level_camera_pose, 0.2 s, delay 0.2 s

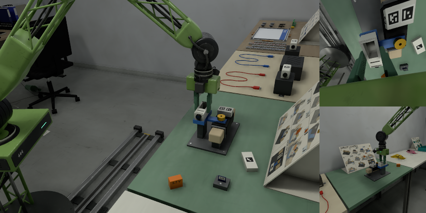R 127 529 892, -1 100 -2, 89 0 -45, 35. Base. Camera 648, -3 49 87, 100 6 0
R532632473499600498589500455035 B500500500

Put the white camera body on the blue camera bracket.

R532634473497600493589500455026
